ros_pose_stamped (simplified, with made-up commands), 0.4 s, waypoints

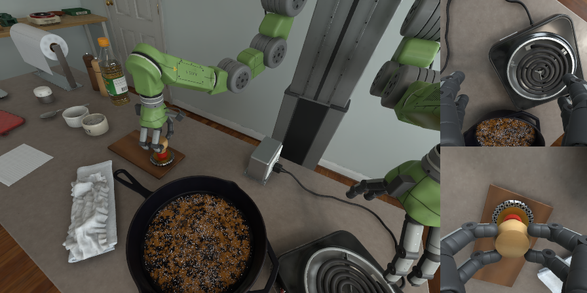R 538 -351 79, 1 -1 -100, 93 36 0, 33, tips 20 -25 128, 18 24 129, -18 21 129, -18 -24 129. L 566 217 191, 0 0 -100, 89 46 0, 126, tips 18 74 147, 18 -74 147, -18 -74 147, -18 74 147. Base. Camera 871 51 523, -66 -36 -67, -53 85 6
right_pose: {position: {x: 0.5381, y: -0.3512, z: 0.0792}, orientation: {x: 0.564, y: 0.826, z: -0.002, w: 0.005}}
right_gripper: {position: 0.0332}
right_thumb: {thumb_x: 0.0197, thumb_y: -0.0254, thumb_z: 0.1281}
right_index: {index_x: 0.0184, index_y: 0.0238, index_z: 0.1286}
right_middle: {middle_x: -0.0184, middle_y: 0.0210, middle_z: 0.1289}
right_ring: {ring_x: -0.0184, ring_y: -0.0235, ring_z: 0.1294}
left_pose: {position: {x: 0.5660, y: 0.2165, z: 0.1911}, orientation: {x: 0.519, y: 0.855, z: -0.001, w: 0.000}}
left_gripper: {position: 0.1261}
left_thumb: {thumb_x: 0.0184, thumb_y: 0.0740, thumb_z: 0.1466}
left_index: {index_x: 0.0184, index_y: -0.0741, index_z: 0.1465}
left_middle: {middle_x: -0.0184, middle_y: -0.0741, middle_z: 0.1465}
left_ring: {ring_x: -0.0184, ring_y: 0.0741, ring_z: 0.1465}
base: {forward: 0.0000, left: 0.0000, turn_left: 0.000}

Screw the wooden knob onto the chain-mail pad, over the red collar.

right_pose: {position: {x: 0.5348, y: -0.3493, z: 0.0610}, orientation: {x: 0.839, y: 0.544, z: -0.002, w: 0.001}}
right_gripper: {position: 0.0180}
right_thumb: {thumb_x: 0.0188, thumb_y: -0.0071, thumb_z: 0.1208}
right_index: {index_x: 0.0184, index_y: -0.0042, index_z: 0.1130}
right_middle: {middle_x: -0.0184, middle_y: -0.0053, middle_z: 0.1131}
right_ring: {ring_x: -0.0184, ring_y: 0.0048, ring_z: 0.1124}
left_pose: {position: {x: 0.5682, y: 0.2156, z: 0.1903}, orientation: {x: 0.519, y: 0.855, z: -0.002, w: -0.001}}
